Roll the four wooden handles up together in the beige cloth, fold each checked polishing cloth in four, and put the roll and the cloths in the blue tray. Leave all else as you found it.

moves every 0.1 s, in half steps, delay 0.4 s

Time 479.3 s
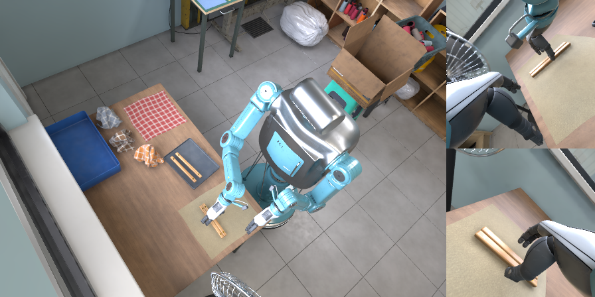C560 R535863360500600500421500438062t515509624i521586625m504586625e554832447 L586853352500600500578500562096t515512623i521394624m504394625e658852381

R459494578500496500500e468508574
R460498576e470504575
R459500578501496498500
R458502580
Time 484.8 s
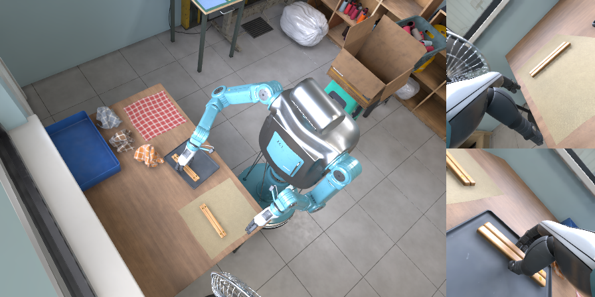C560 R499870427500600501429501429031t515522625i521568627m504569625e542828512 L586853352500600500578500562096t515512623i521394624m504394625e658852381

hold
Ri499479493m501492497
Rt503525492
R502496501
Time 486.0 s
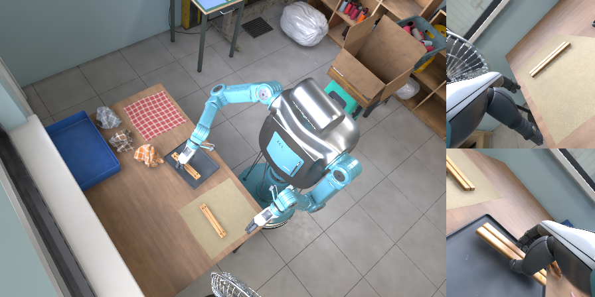C560 R499864427500600500430500429026t515525624i522566626m505567625e539825513 L586853352500600500578500562096t515512623i521394624m504394625e658852381

R533490438
R532494437500504500500
R532498437
R535498437500504500500
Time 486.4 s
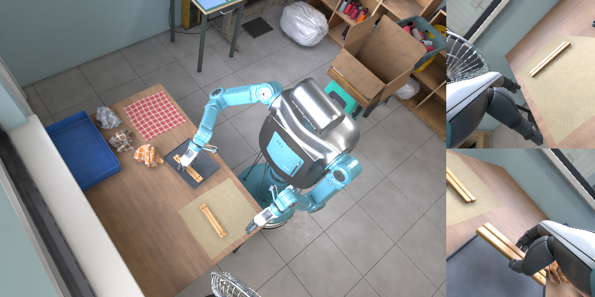C560 R504860418500600500429500430026t515525624i522566626m504567625e538829503 L586853352500600500578500562096t515512623i521394624m504394625e658852381

R537500436
R538500434500504500500
R539500433500504500500
R539498433499504502500t504526491
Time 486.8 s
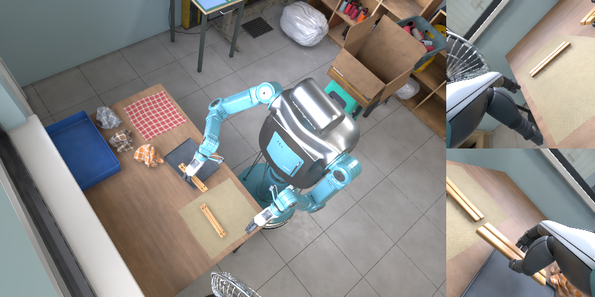C560 R511859405500600500427500432026t515525624i522566626m504567625e539833489 L586853352500600500578500562096t515512623i521394624m504394625e658852381

R538500434499504502500
R535500437500504500500
R532500440500504500500
R532498445t503526492e515490446
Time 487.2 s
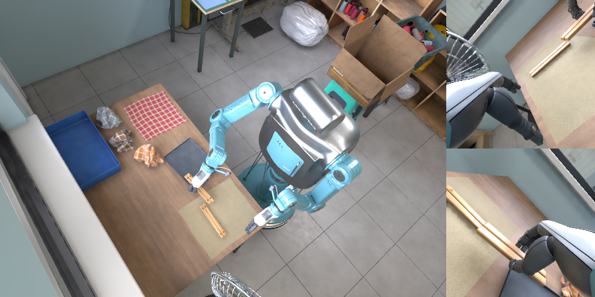C560 R519859391500600500425500434026t515525624i522566626m504567625e543835474 L586853352500600500578500562096t515512623i521394624m504394625e658852381

R532500449500502500500e513490452
R527500453500504500500
R525502456
R520504460
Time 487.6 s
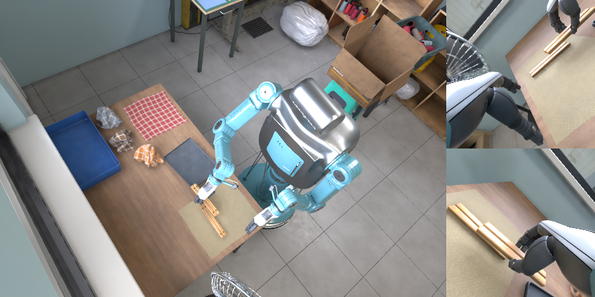C560 R526859377500600500423500437026t516525624i522566626m504567625e546834461 L586853352500600500578500562096t515512623i521394624m504394625e658852381

R519512465
R518518467
R517522468
R514522473
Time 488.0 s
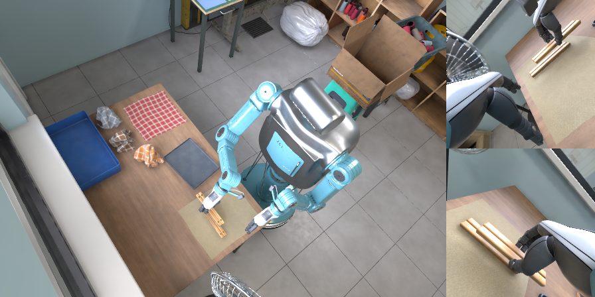C560 R532859367500600501421501438026t516525624i522566626m504567625e550832452 L586853352500600500578500562096t515512623i521394624m504394625e658852381

hold
R502504497
R500500500
hold
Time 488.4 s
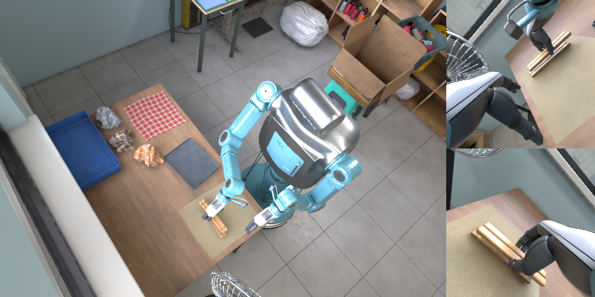C560 R536863360500600501421501438026t516525624i522566626m504567625e554831446 L586853352500600500578500562096t515512623i521394624m504394625e658852381

hold
hold
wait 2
Rm500492497
hold
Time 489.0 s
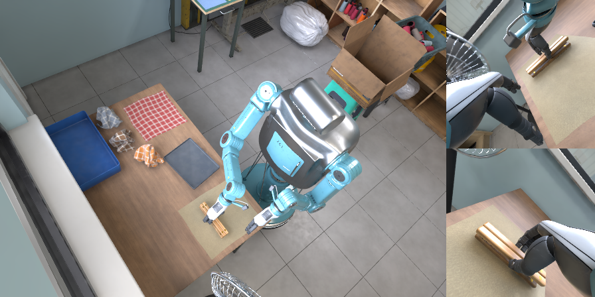C560 R536864359500600500421500438026t516525624i521566626m504567625e554831446 L586853352500600500578500562096t515512623i521394624m504394625e658852381

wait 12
Ri499481493
hold
Ri499481494
hold
hold
hold
hold
hold
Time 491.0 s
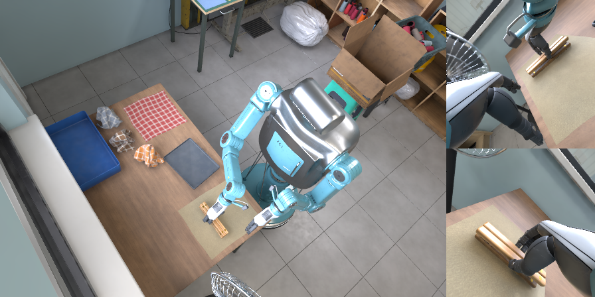C560 R536864359500600500421500438026t516525624i522566626m504567625e554831446 L586853352500600500578500562096t515512623i521394624m504394625e658852381

R498504499500502500500
R497506501500504500500
R497508501
R498506499499502502500
R498506499499502502500
R500506500
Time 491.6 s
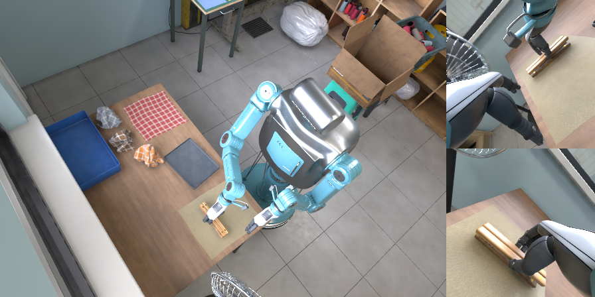C560 R536865359500600500421500439026t516525624i522566626m504567625e554831446 L586853352500600500578500562096t515512623i521394624m504394625e658852381

R500508500
R500508500
R500508500
R500508500
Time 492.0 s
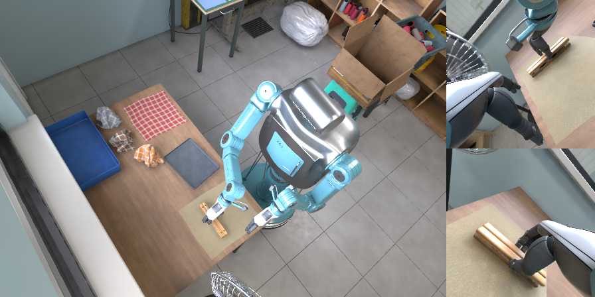C560 R536866359500600500420500440026t516525624i522566626m504567625e555832446 L586853352500600500578500562096t515512623i521394624m504394625e658852381

hold
hold
hold
R502502501501500498500t501515496i499489497m500496498
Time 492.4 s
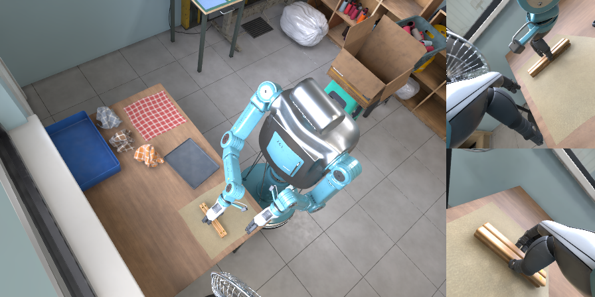C560 R536868359499600500420499440026t516525624i522566626m504567625e555832446 L586853352500600500578500562096t515512623i521394624m504394625e658852381

Rt500501500i500499500m500499500
Rt500499500i500501500m500501500
Rt500499500i500501500m500502500
Rt500499500i500502500m500502500
Rt500498500i500502500m500502500
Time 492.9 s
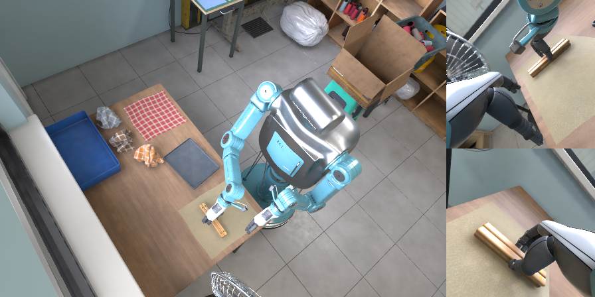C560 R536868359500600500420500440027t516525624i522566626m504567624e555832446 L586853352500600500578500562096t515512623i521394624m504394625e658852381

Rt500493500i500510499m500507500
Rt500494500i500508499m500507500
Rt500496500i499505499
Rt500499500
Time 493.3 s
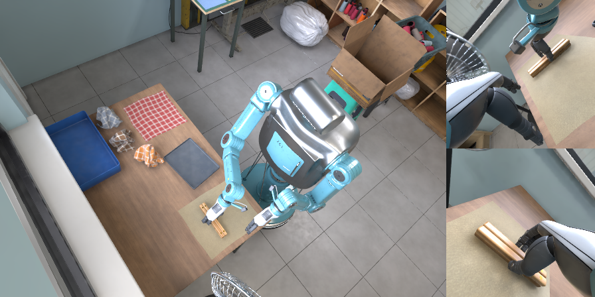C560 R536868359500600500420500440032t515522624i522569626m504570625e555832446 L586853352500600500578500562096t515512623i521394624m504394625e658852381

R500496500t500504500i499497500m500498500 L498500499t500498501i500502501m500503500
R500478500t500506499i500498500m500499500 L483500497t500492501i500508501m500508500e493496481
R500462500t501513498i500493499m500497500 L469500493t500489501i500511501m500512500e485492463
R498458499t500501500i500498500m500497500 L462502488t500488500i500513500m500512500e481490455
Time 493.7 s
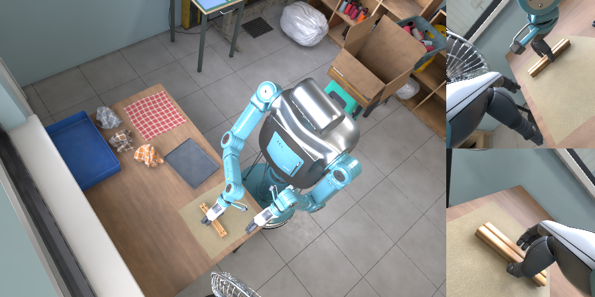C560 R536868359500600500420500440044t515517624i521576625m504576625e555832446 L586853352500600500578500562096t515512623i521394624m504394625e658852381

R496466500498498499500t500506500i500495500 L459502486t500488500i500511500m500512500e477488453
R492478502t499495501i500501501 L453502480t500488500i500511500m500512500e476484452
R483486504500500500500 L450502474t500486500i500512500m500512500e472480450
R471490508i500502500 L448502470t500487500i500511500m500512500e472476443
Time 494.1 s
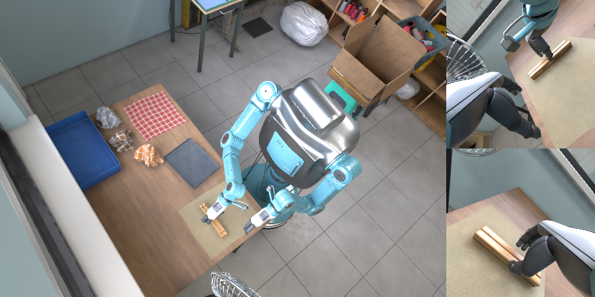C560 R536862359500600500420500440031t516526623i521571625m504573625e554831445 L581853351500600500578500562080t515501624i521407626m504406625e655850375

R461492514t500498500 L443504467500502500500t500489500i500510500m500511500e472470438
R453494515 L439504462t500494499i500505499m500503499e468466445
R447496517500498500500 L438504459t500502500i500502500m500501500e463470465
R447500517 L437506461501502503500t500502500i500501500m500501500e459474475
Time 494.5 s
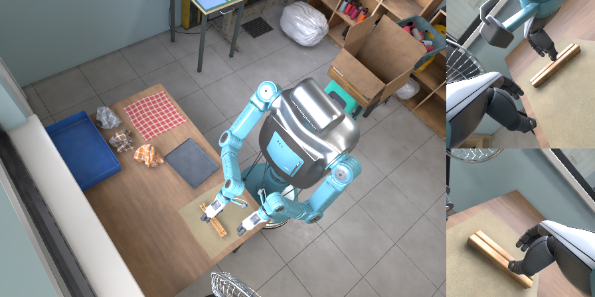C560 R532858360500600500420500440035t515522624i521572626m504572625e552830446 L570854346500600500578500562049t515485624i521421626m504421625e649846364

R449500513 L436508463t501489498i500508499m500505499e462468470
R453504508 L440512463t500499500i500501500m500502500e464468475
R455510505 L445516464t500495500i500503500m500502500e467468477
R458516502 L450520471t499503501i500497501m500499501e470470479
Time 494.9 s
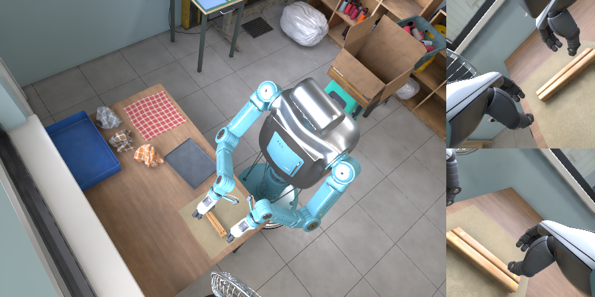C560 R521857364500600500421500439036t515521624i521572625m504572625e547828449 L557855338501600500579499561041t515482624i521426625m504425625e641839355

R460518501 L455522470e471474487
R464518501 L459524475e473476490
R467518501 L462522479e477476488
R469518500 L466520479t500501500e476478492
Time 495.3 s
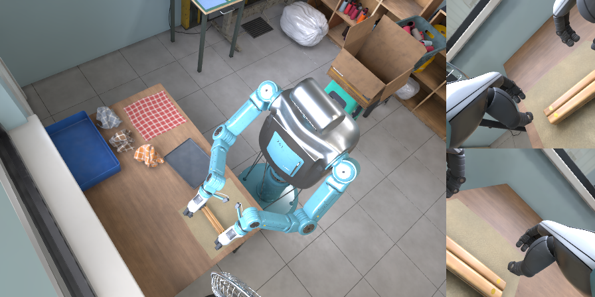C560 R512859365501600500421500439036t515521624i521572625m504572625e544826451 L545858330501600500579499561032t516476624i521430625m504428625e634832349

R473518498 L472520480
R484510499 L483512489
hold
hold
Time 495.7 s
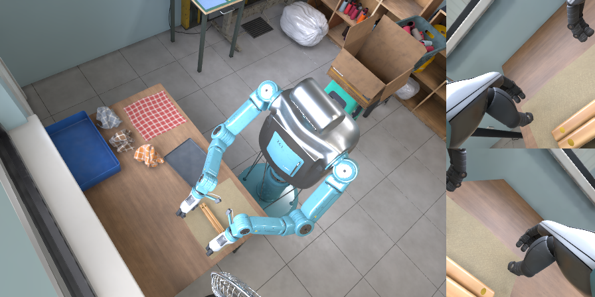C560 R504863365501600500421500439036t515521624i521572625m504572625e542825450 L537863325500600500579500561035t515478624i521428626m504428625e628827347

R500500500
R500502500
R502506501 L502504501
R505510503 L505510503501500498500
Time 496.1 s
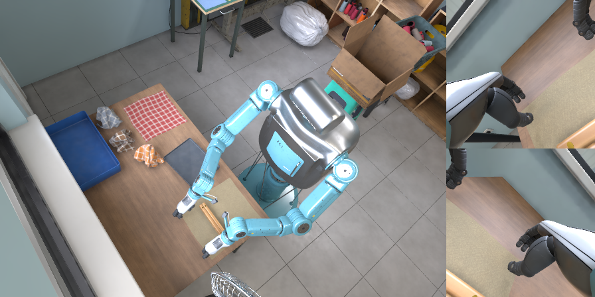C560 R502864365500600500421500439036t515521624i521572625m504572625e542824450 L535864323500600500579500561036t515478624i521428626m504428625e626826348

R506514506501500498500 L507514504
R507516507 L506518506
R507518507503500499500 L506518506501500498500
R506518506 L507518504
R505516503 L505516503
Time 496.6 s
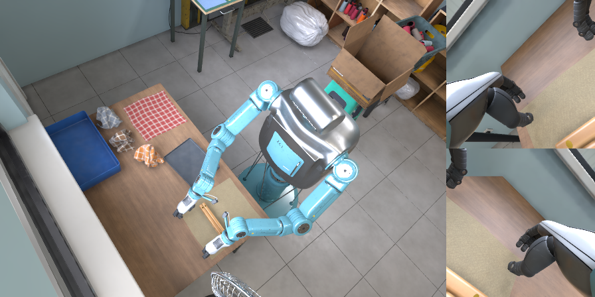C560 R503866365500600500421500439036t515521624i521572625m504572625e543825450 L535866324500600501579499561036t515478624i521428626m504428625e627826348

R503514502 L503512502
R502508501 L502508501
hold
L500500500
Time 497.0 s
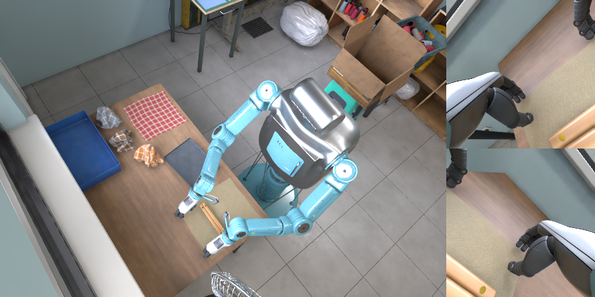C560 R504870367501600501421501439036t515521624i521572625m504572625e544827451 L537870325501600501579498561036t515478624i521428626m504428625e628828349

hold
hold
R502504501499500502500 L499504502499500502500
R502508501496500502500 L499508502496500502500
